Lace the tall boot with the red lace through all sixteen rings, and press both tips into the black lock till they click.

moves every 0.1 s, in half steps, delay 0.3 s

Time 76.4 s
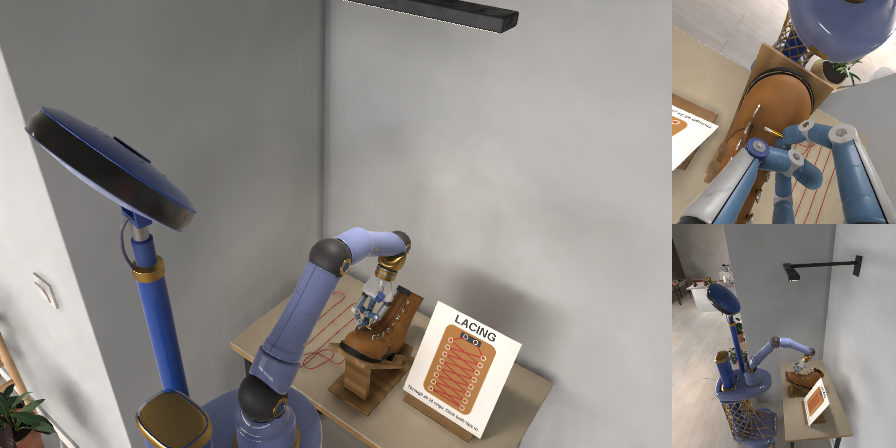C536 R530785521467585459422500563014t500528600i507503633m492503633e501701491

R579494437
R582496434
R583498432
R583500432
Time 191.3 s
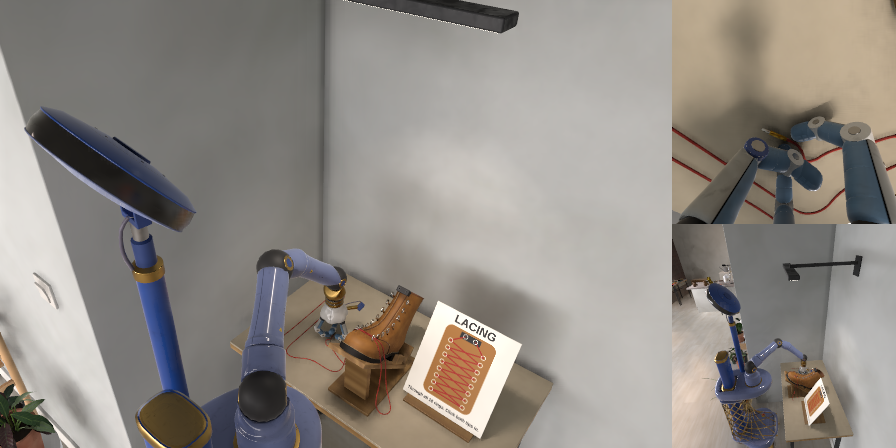C536 R504849577500600500471500404025t500527599i515509632m485509632e464736527

hold
Rt500499499
Rt500500499
hold
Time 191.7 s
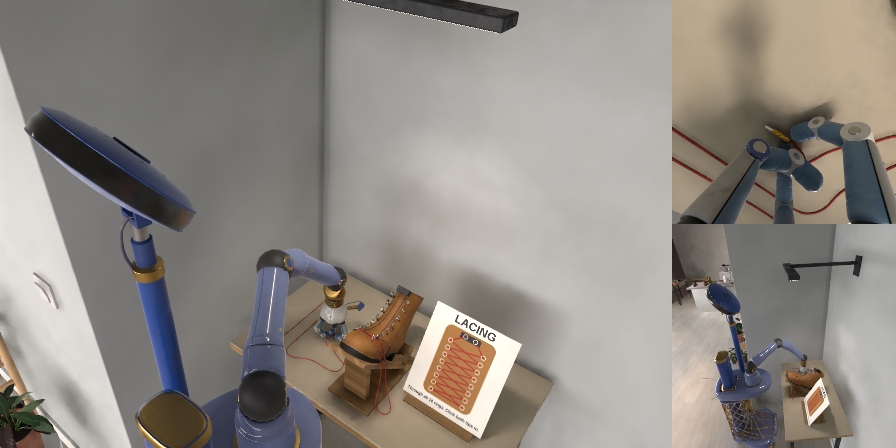C536 R504849577500600500471500404024t500527598i515509632m485509632e464736527

Rt500501501
Rt500501502
hold
hold
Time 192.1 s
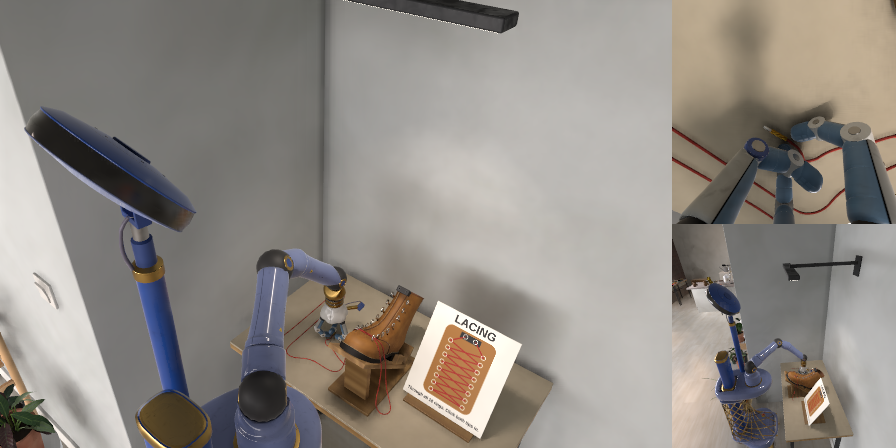C536 R504849577500600500471500404025t500527597i515509632m485509632e464736527

Rt500499499
hold
hold
Rt500500499
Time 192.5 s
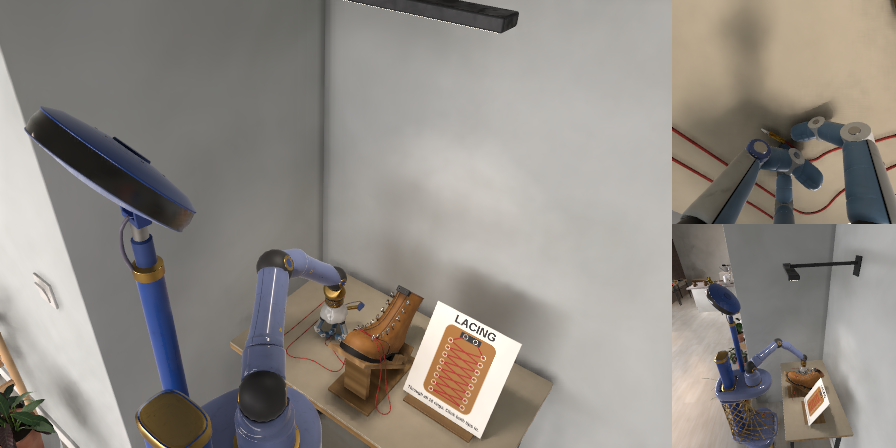C536 R504849577500600500471500404025t500528599i515509632m485509632e464736527

hold
hold
Rt500500501
Rt500500502
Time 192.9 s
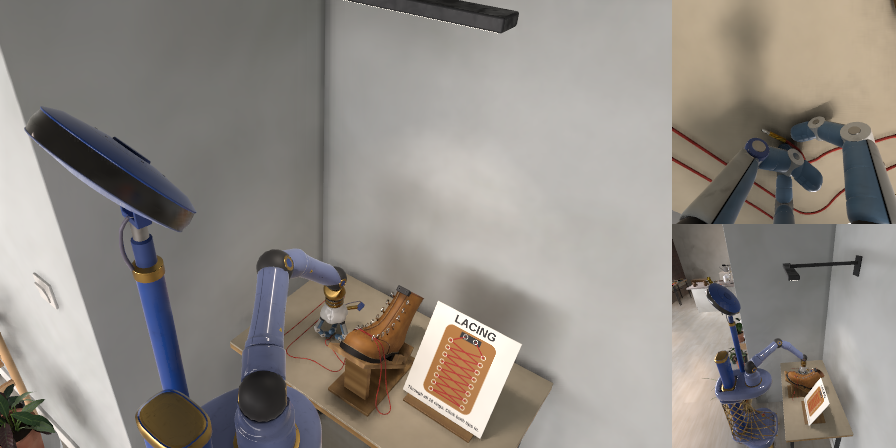C536 R504849577500600500471500404025t500527597i515509632m485509632e464736527

hold
hold
Rt500500498
hold
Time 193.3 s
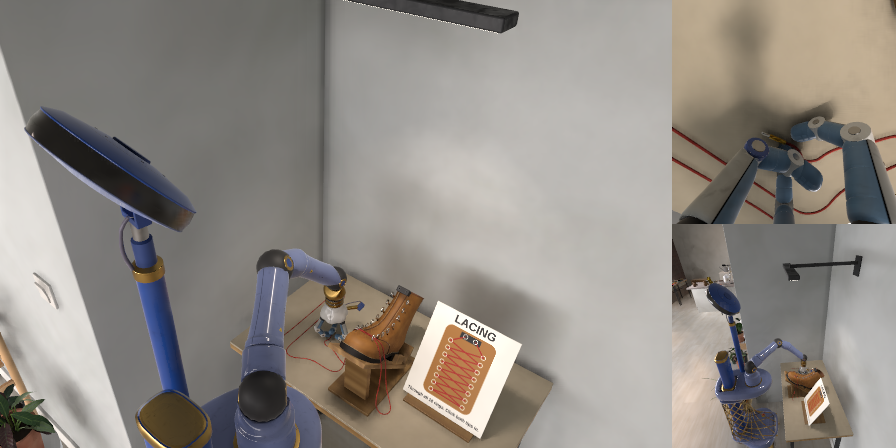C536 R504849577500600500471500404025t500527599i515509632m485509632e464736527

hold
hold
hold
Rt500500501
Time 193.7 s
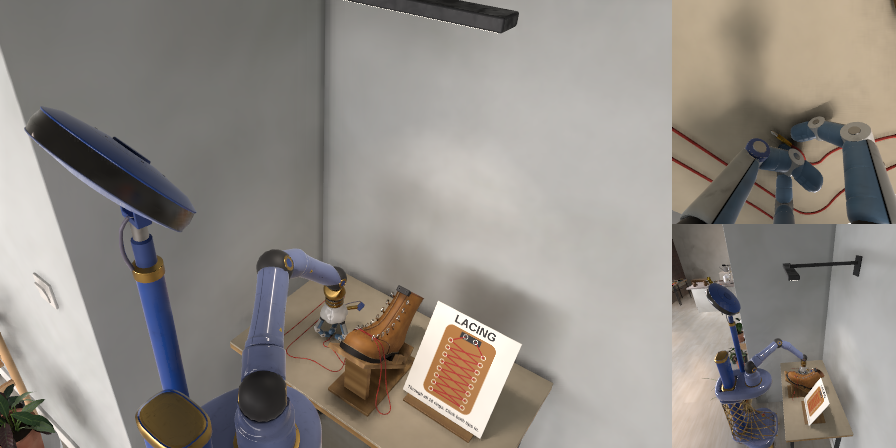C536 R504849577500600500471500404025t500527597i515509632m485509632e464736527

hold
Rt500500502
Rt500501502
R499498497501504498500
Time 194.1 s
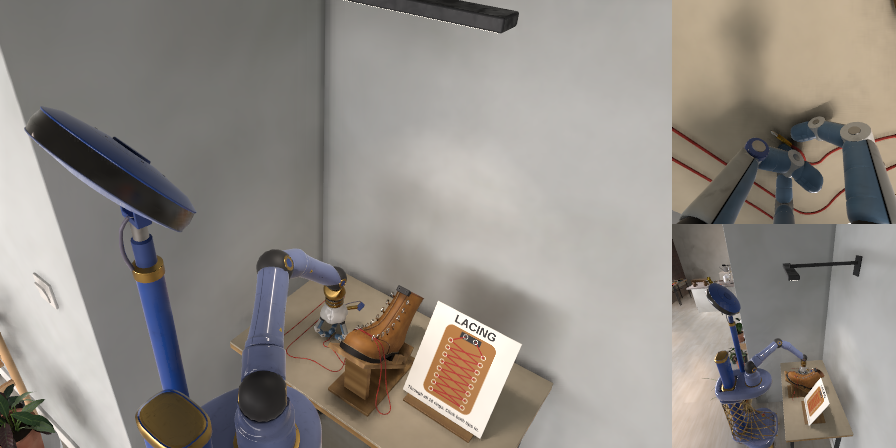C536 R504849577500600500471500404025t500527598i515509632m485509632e464736527

R499496497501510498500t500500498
R497496497500518500500t500499499
R495498496500524500500
R497500497500518500500t500499499
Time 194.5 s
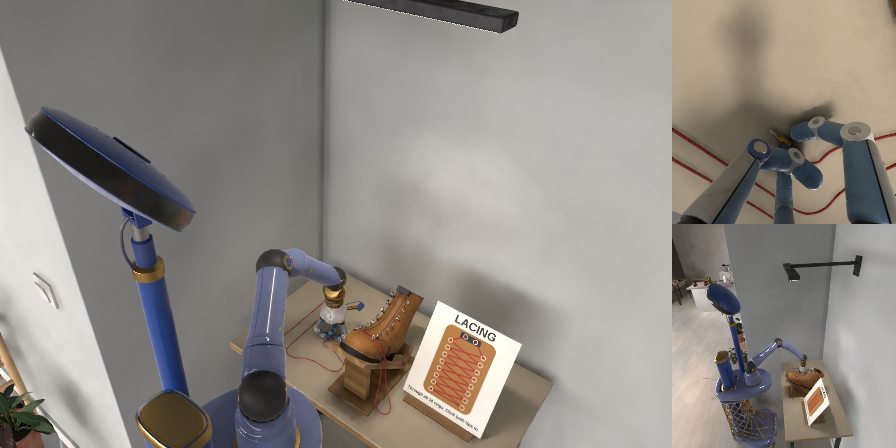C536 R504849576500600500468500405025t500528599i515509632m485509632e463736527

R498500499500508500500t500500499
Rt500501500
Rt500500501
Rt500500502
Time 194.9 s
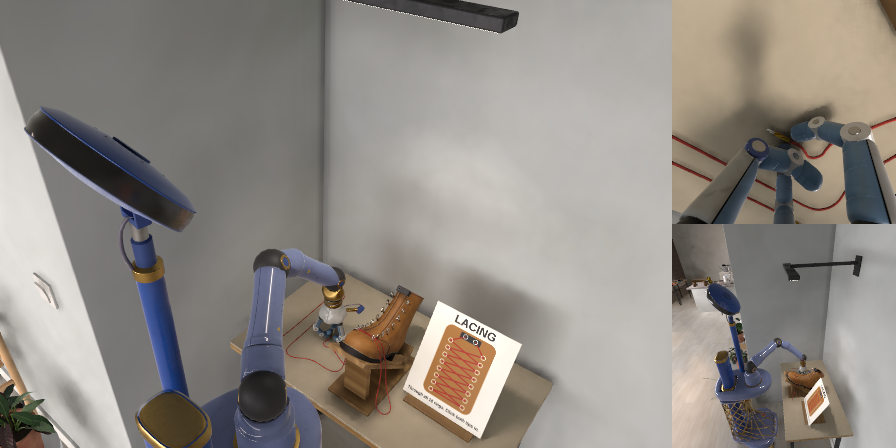C536 R504849576500600500456500410025t500527597i515509633m485509633e462736527

R498500499t500500502
hold
R496500500t500500498
Rt500499498
hold
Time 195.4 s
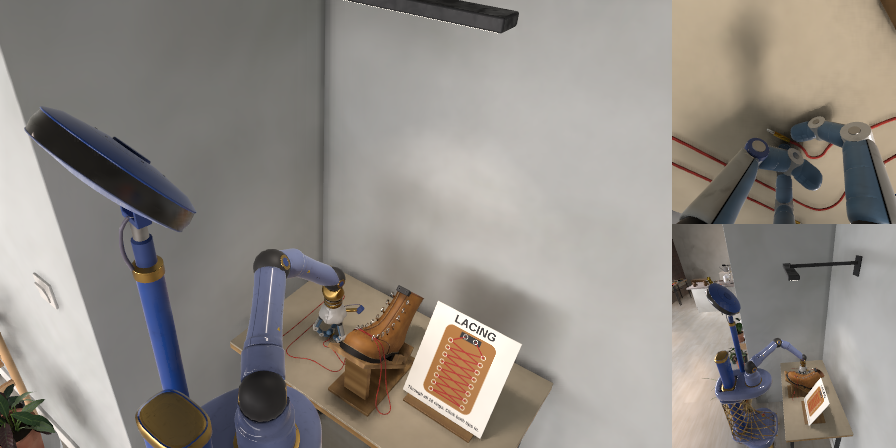C536 R503849576500600500456500410025t500527600i515509633m485509633e462736527

Rt500500499
hold
Rt500501500
Rt500500501i497498501m503498501
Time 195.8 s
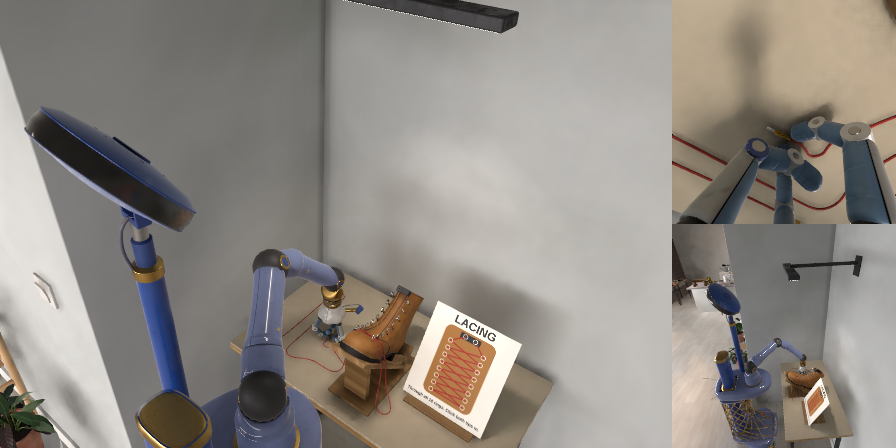C536 R503849576500600500456500410025t500527598i515509633m485509633e462736527

Rt500500502
Rt500500502i496498501m504498501
Ri496497499m504498500
Rt500500498i495497498m504498500
Rt500499498i495497498m504498500
Ri495497498m504497499
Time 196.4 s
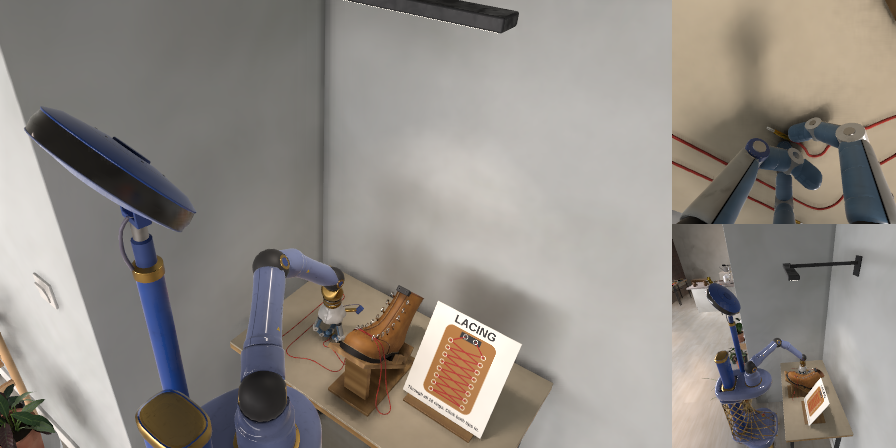C536 R503849576500600500456500410018t500527600i510506633m490506633e462736527

Ri495498498m504497498
Ri494498497m504497498
Rt500501500
Rt500501501m503500499
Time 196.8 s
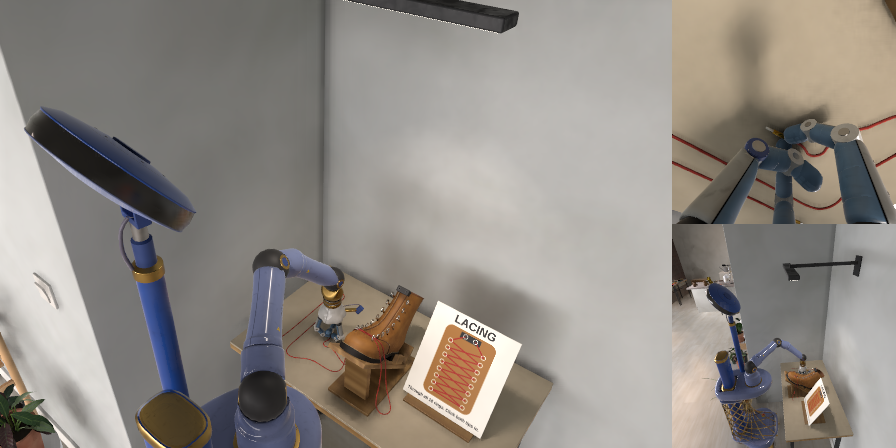C536 R503849576500600500456500410014t500526598i508503633m491504634e462736527

hold
Rt500501502
R500498500m503501500
R500494500t500499499
R500490500
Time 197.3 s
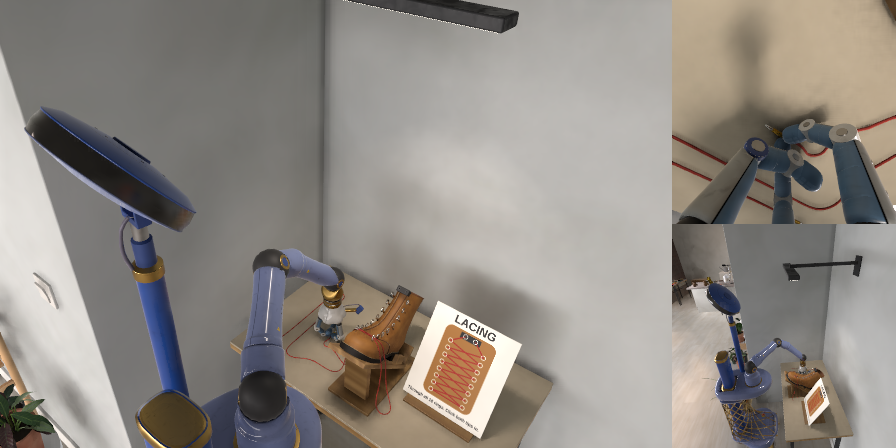C536 R503849576500600500456500410013t500527599i508503633m492503633e462736527

R500488500
R500488500
hold
hold
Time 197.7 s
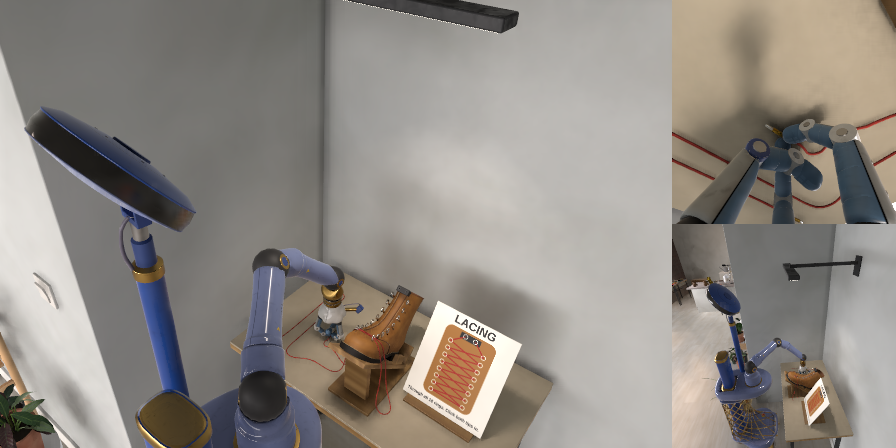C536 R503847576500600500456500410013t500527598i508503633m492503634e461735527

hold
R500482500
R501466498500498500500
R501460494500486500500
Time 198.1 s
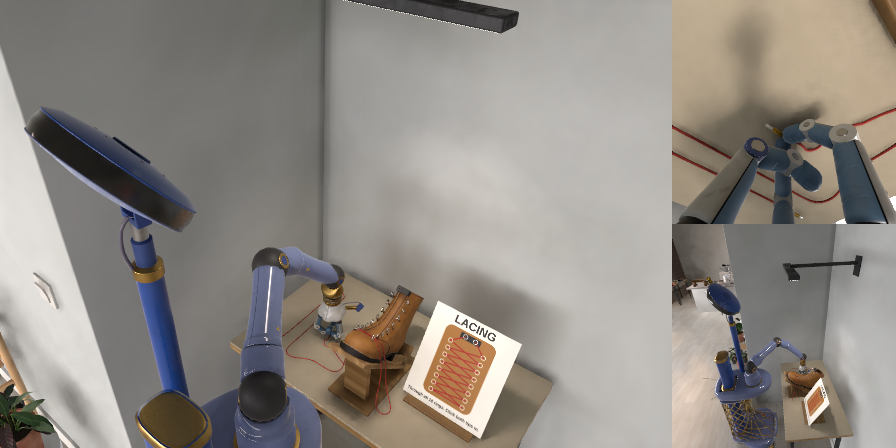C536 R503846576500600500456500410013t500526598i508503633m492503634e461734526

R500460489500470500500
R502460481499450502500
R503458475499432502500
R504456471499424502500
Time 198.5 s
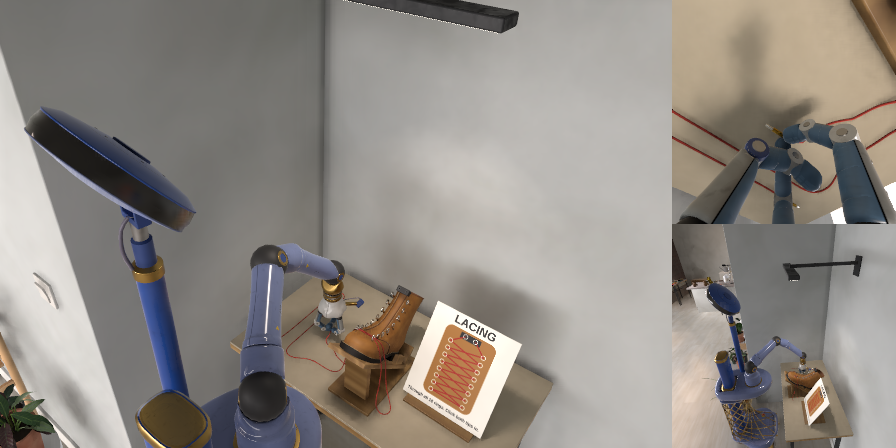C536 R503839575500600500466501406013t500526598i508503633m492503634e461728524

R504456471498424499500
R504456471498424499500
R503456473497422501500
R502454472499422502500
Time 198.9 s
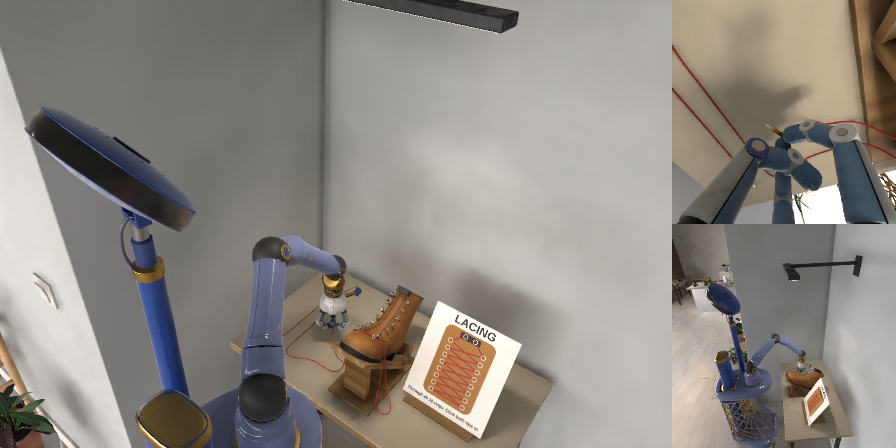C536 R504831570500600501512501401013t500526598i508503633m492503634e464717518

R502452472498428504500
R499438469493446506500
R497422463490468508500
R495410458486488511500
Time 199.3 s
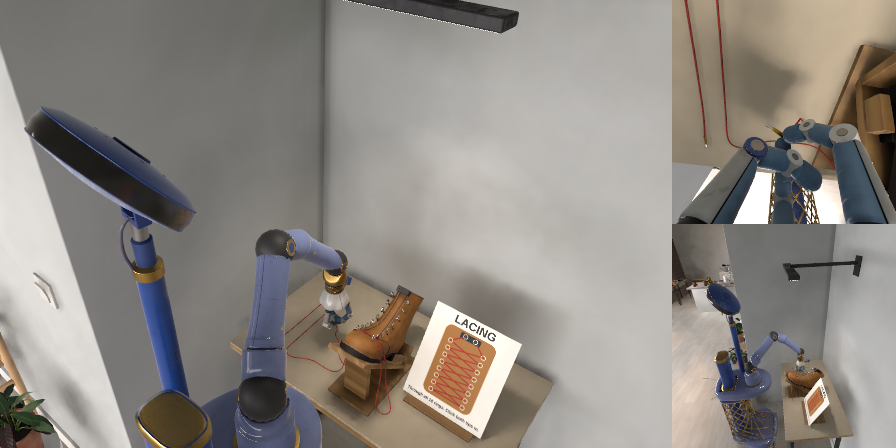C536 R504821564500600501563501423013t500526598i508503633m492503634e468707510

R493402457483498514500
R492398459480500515500
R496402456480502515500
R511414450474502519500
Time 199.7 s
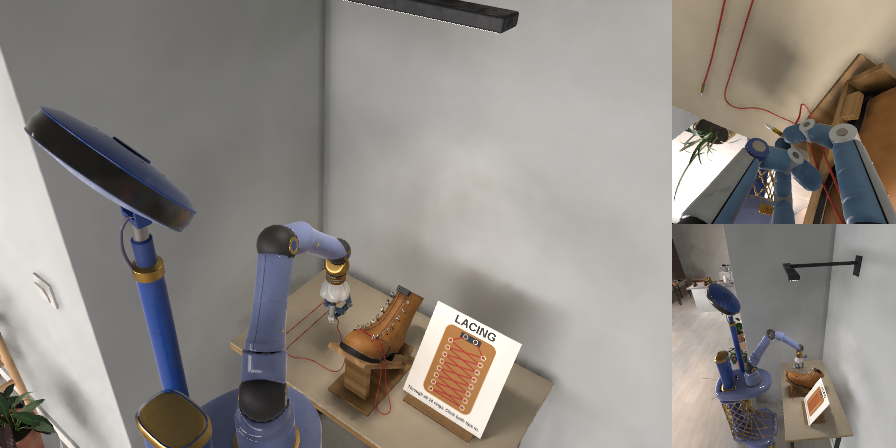C536 R503801554493599492579500438013t500526598i508503633m492503634e469697501

R531432441467502525500
R555470441463502529500
R570504442463502529500
R569518450474502519500
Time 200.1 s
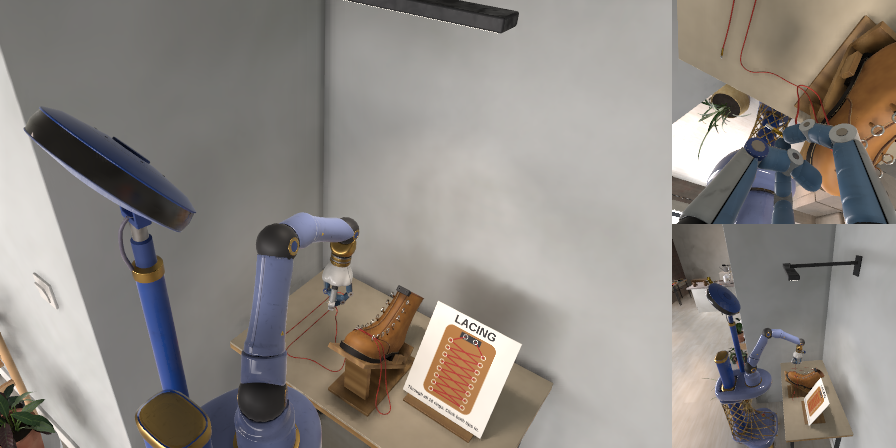C536 R504784544483596478579500438013t500526598i508503633m492503634e473695497

R558516454
R550512457
R548510462
R546510470499498497500
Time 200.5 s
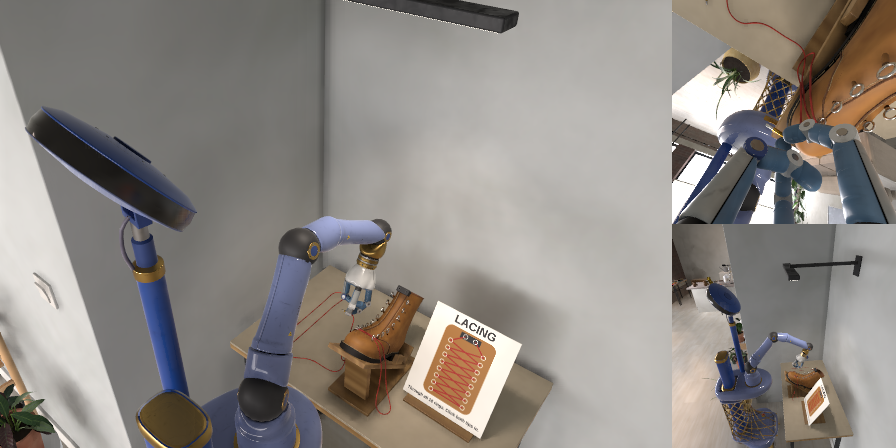C536 R517784532467586460578500438013t500526598i508503633m492503634e485702503

R539508476498496495500
R528510495499494487500
R517516512500492480500
R505518513499492482500
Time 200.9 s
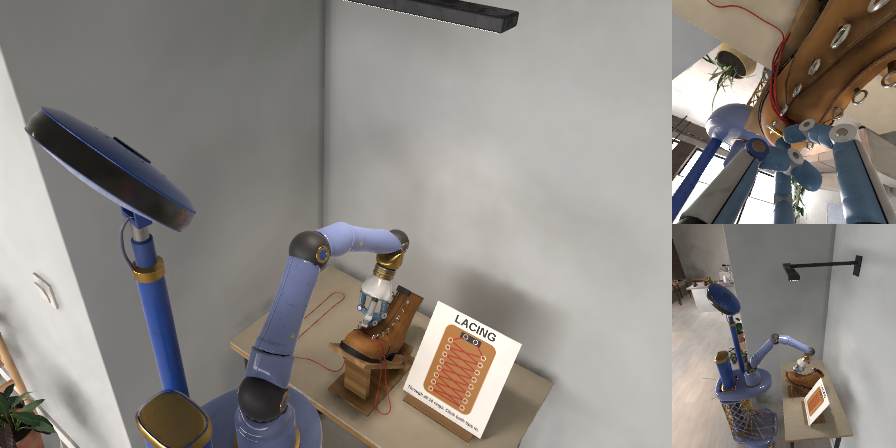C536 R527786525469586459579499438013t500526598i508503633m492503634e489703502

R499516506499494488500
R497510501
hold
hold
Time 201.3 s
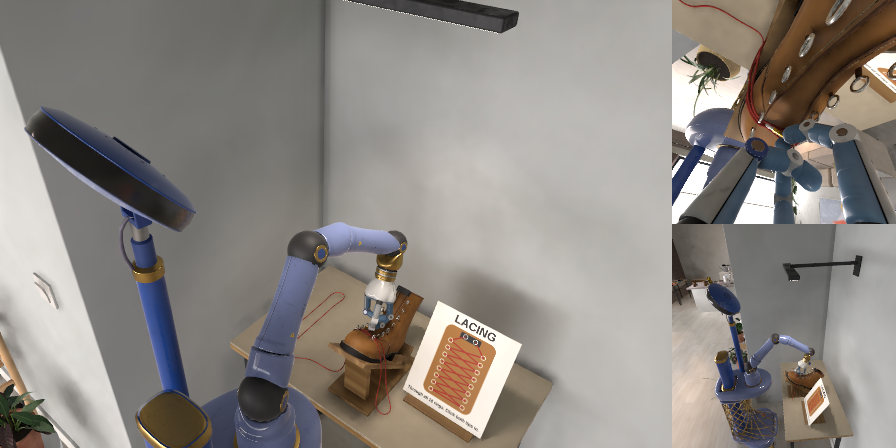C536 R530789526480588457581490442013t500526598i508503633m492503634e486704504

hold
hold
R498498499
R495498498
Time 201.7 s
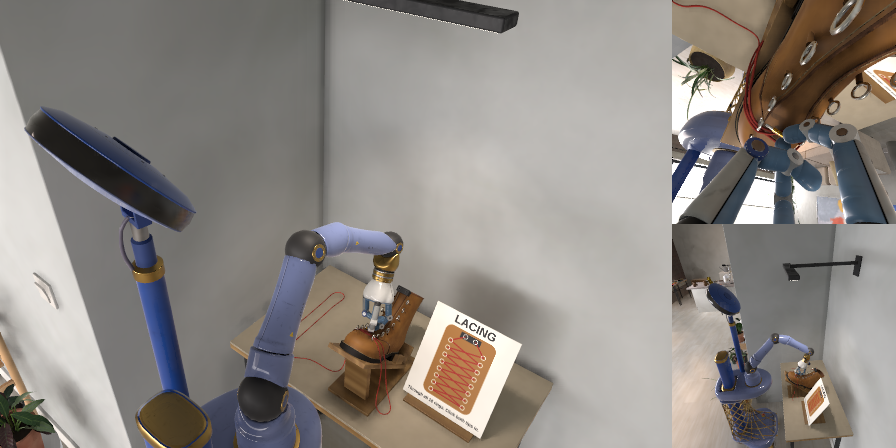C536 R530790526482588457581489443013t500526598i508503633m492503634e485704504

R492500499
R492502503
R492502503
R492502503
R496502505
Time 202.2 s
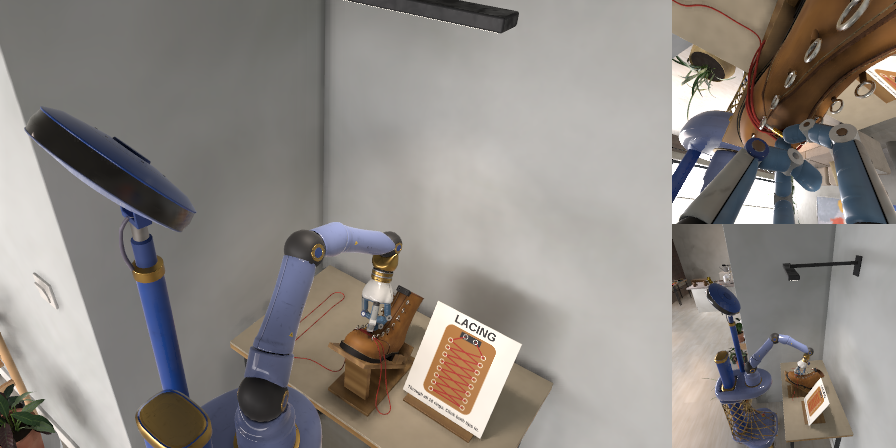C536 R529790526482588457581489443013t500526598i508503633m492503634e485703503

R498500505
R498500504
R495500502
R493502501
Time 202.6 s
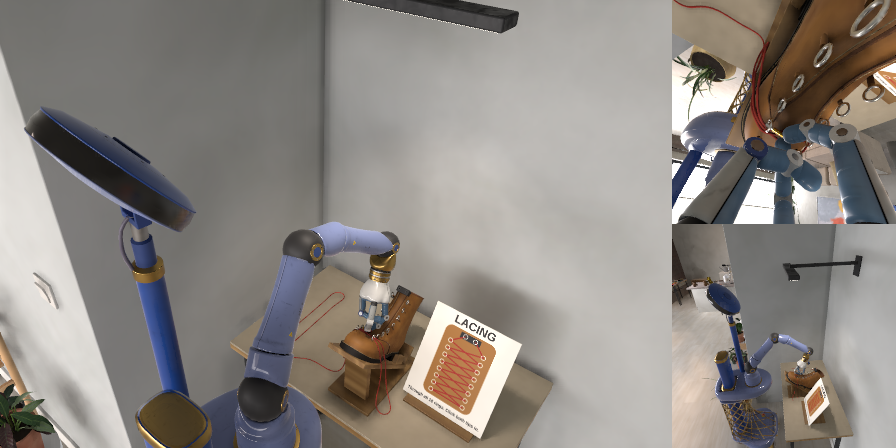C536 R528791527482588457581489443013t500526598i508503633m492503634e484703504

R492502503
R493502506
R493502506
R493502506
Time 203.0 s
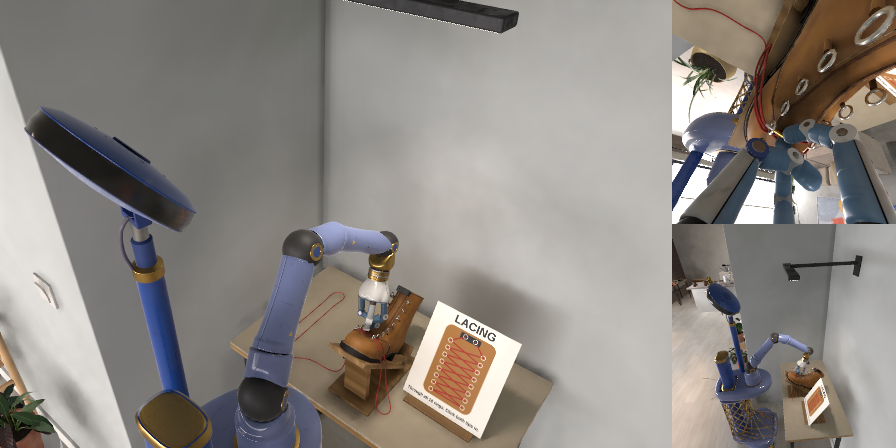C536 R526791527482588457581489443013t500526598i508503633m492503634e484703504

R494502504
hold
hold
hold
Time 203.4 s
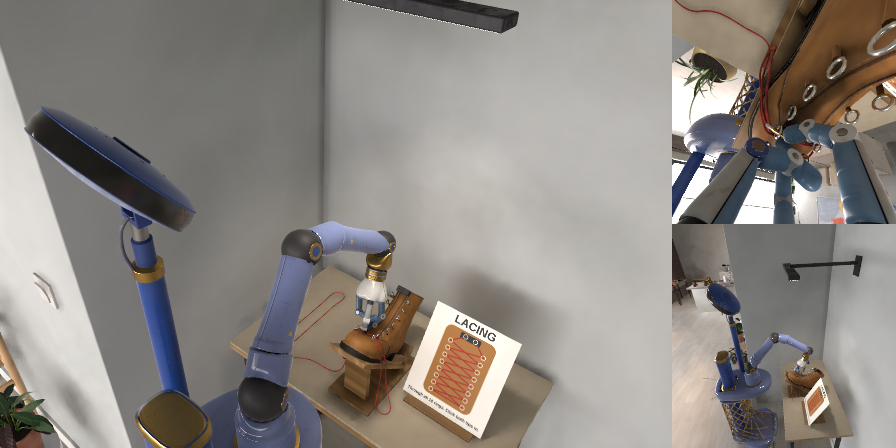C536 R525791529482588457581489443013t500526598i508503633m492503634e483704504

Rt500501501i497499498m502500500
hold
Rt500499500
Rt500499501
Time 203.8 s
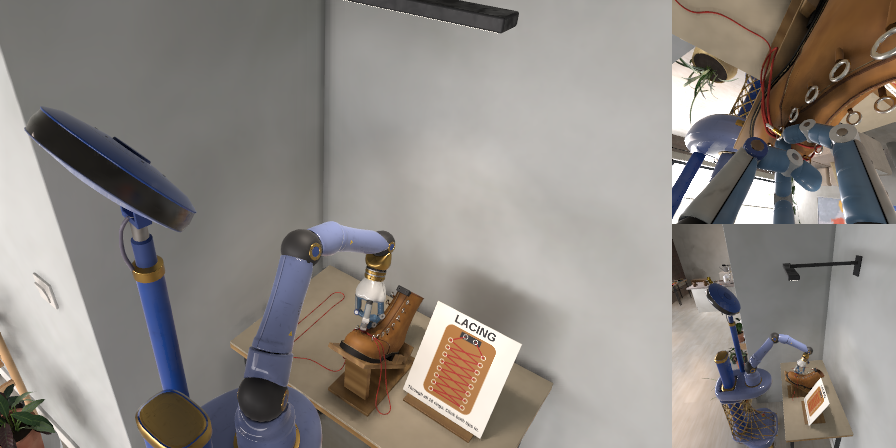C536 R525792529481588457581489443013t500527599i508504634m492503634e483704504

hold
Rt500500499i498499499m501500500
Rt500500499i502501501m498501501
Ri501501500m499501500
Rt500500499i501501501
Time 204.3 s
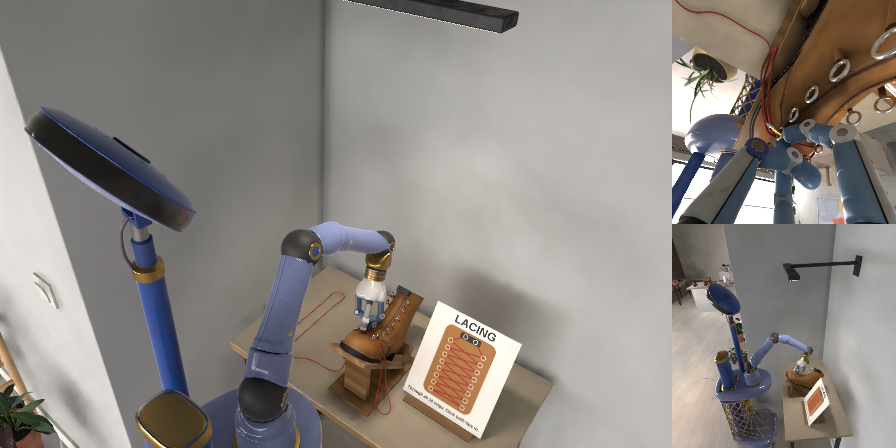C536 R525792529482588457581489443013t500526599i508504634m492503634e483704504

Rt500501499i502502501m498502501
Rt500501500i502501501
Rt500501501i502501501
Ri502501501m498502501
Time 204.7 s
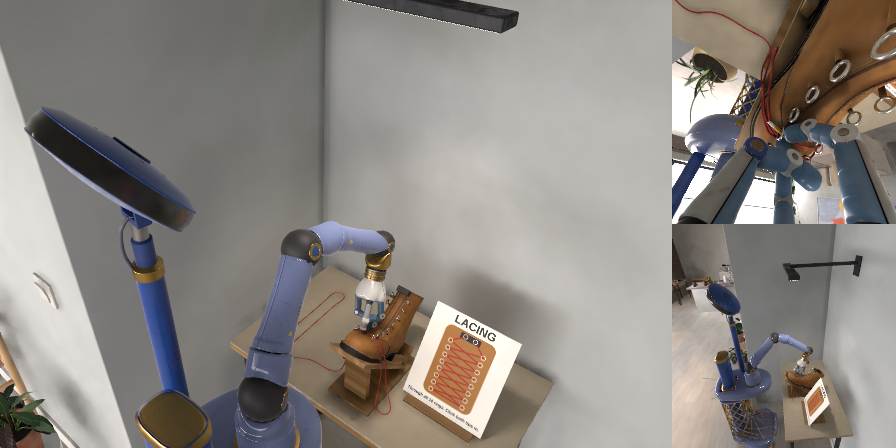C536 R525792529482588457581489443015t500526598i509505635m491504634e483704504

Rt500499500i502502501
Rt500499500i502502501
Rt500499501
Rt500499500i502501501m498502501
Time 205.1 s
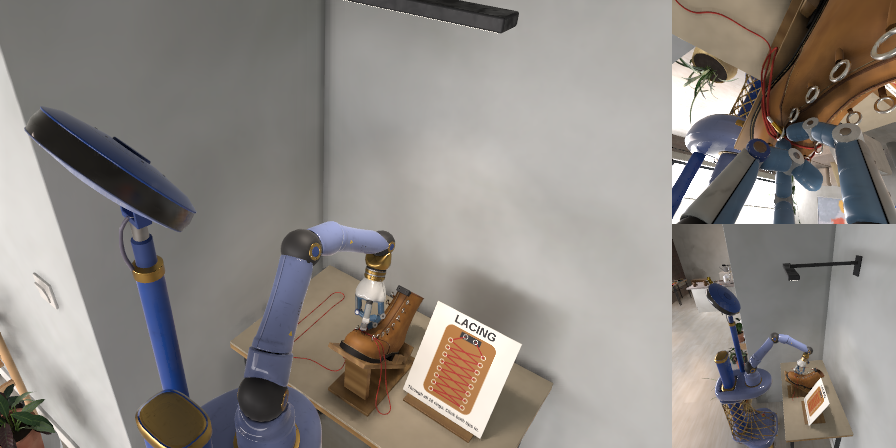C536 R525792529482588457581489443019t500527598i512506636m490505635e483704504

Ri502501501
Rt500500499i502501501
Rt500501499i502501501
R501494503i502501501m498501501
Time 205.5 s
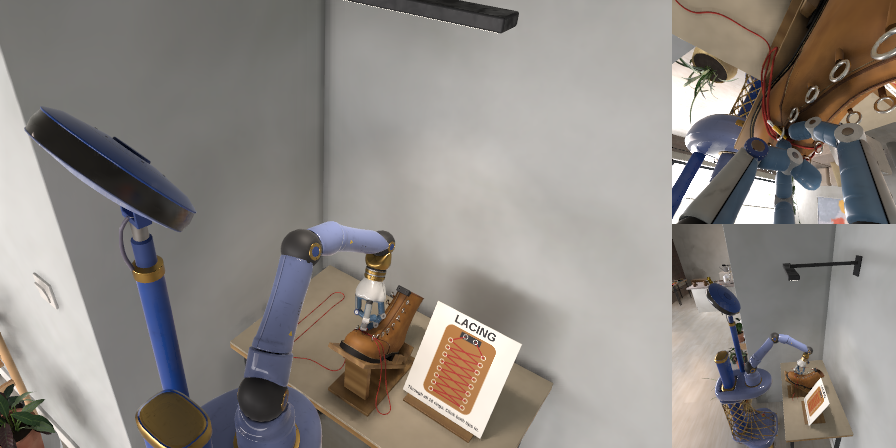C536 R525792529482588457581489443020t500526598i513508637m489506635e483704504

R503482508t500501500i502501501
R506474511t500501501i502501501m498501501
R508472512i502501501m498501501
R505480509t500499500i502501501m498501501
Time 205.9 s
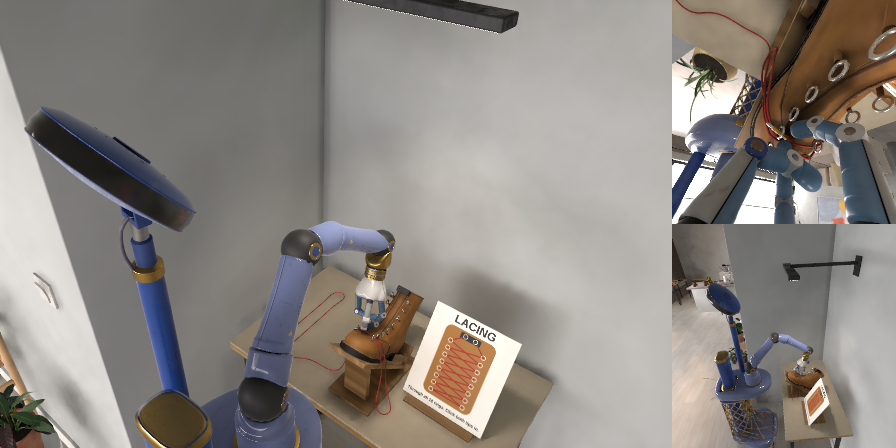C536 R525790530482588457581489443023t500527598i515509638m487507636e483703504

R502490505t500499501i502501501m498501501
Ri502501501m498501501
Rt500499500i502501501m498501501
Rt500500499i502501501m498501501
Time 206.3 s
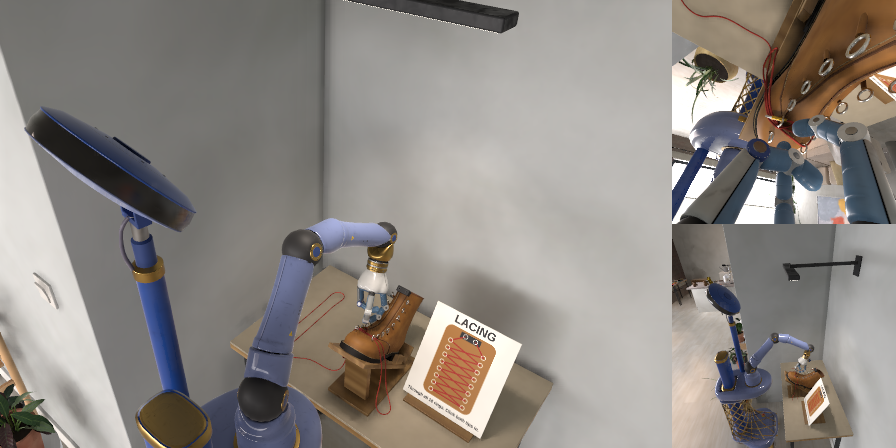C536 R526786532482588457581489443026t500527598i517510639m486508637e484704504

Ri502501501m498501501
Rt500501499i502501501m498501501
Ri502501501m498501501
Rt500501500i502501501m498501501
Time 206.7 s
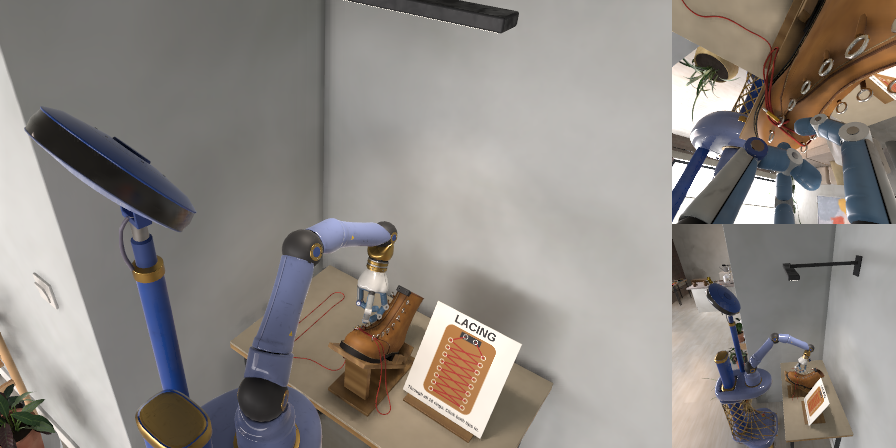C536 R526786532482588457581489443029t500526598i519511640m484509638e484704504

Rt500501501i502501501m498501501
Ri502501501m498501501
Rt500501501i502502501m498501501
Rt500501501m498501501
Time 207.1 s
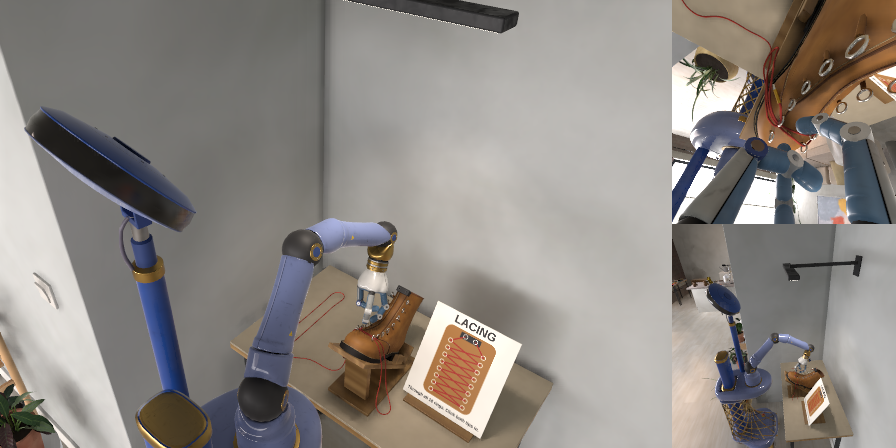C536 R526786532482588457581489443033t500528599i522512641m481510639e484704504

Ri502501501m498501501
Rt500500501i502501501m498501501
Ri502501501m498501501
Ri502501501m498501501
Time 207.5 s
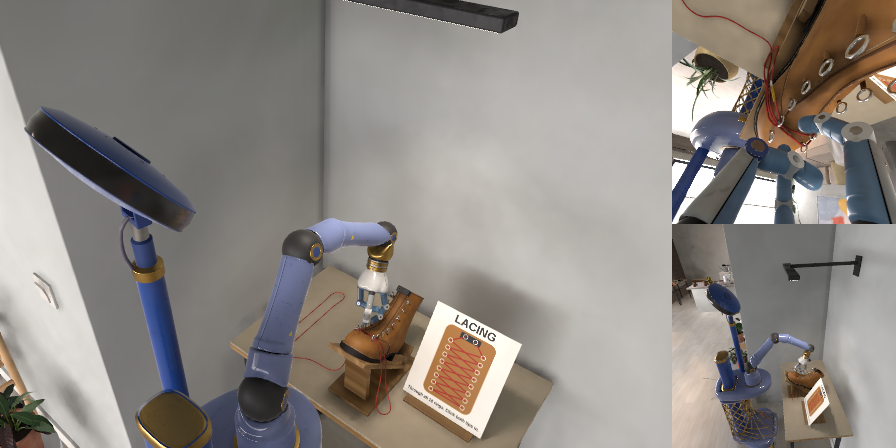C536 R526786532482588457581489443036t500528600i523514642m480511640e484704504

Ri502501501m498501501
Rt500500501i502501501m498502501
Rt500500502i502501501
Rt500500501i502501501m498501501
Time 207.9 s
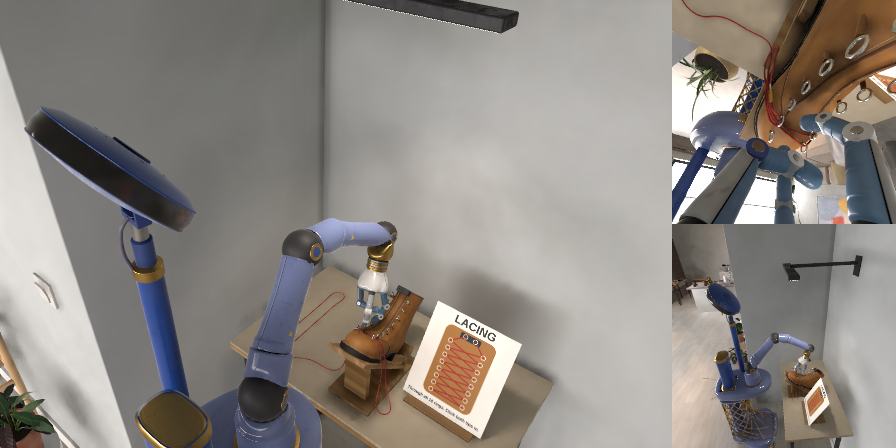C536 R526786532482588457581489443039t500528600i525515643m478513641e484704504

Rt500500501i502501501m498501501
Ri502501501m498501501
Ri502501501m498501501
Ri502501501m498501501
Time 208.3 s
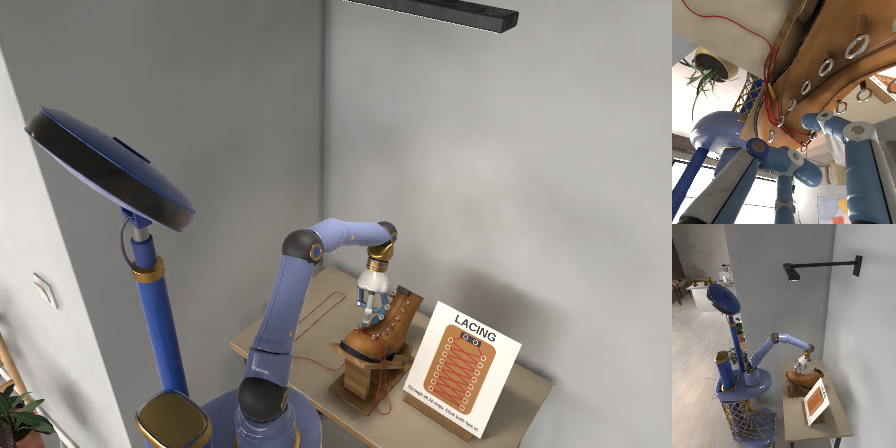C536 R526786532482588457581489443043t500528602i527516644m476514642e484704504

Ri502501501m498501501
Ri502501501m498501501
Rt500500501i502501501m498501501
Ri502501501m498501501
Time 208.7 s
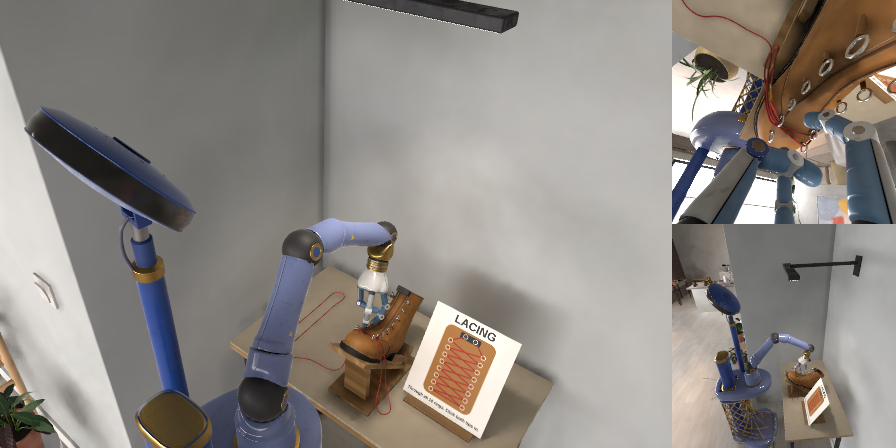C536 R526786532482588457581489443046t500529602i529517645m474515643e484704504

Rt500499500i502501501m498501501
Ri502501501m498501501
Ri502501501m498501501
Rt500500499i502501500m498501500
